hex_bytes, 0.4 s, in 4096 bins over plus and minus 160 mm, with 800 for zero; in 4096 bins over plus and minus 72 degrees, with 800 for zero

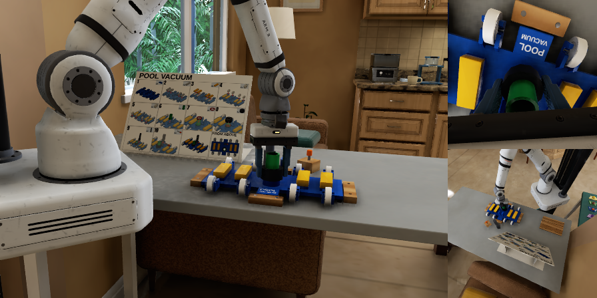R 127 297 961, 0 100 0, -99 0 -12, 56. Base. Camera 1169, 1 24 97, 100 -2 0

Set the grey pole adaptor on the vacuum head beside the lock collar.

8008008008008008005B2800800800
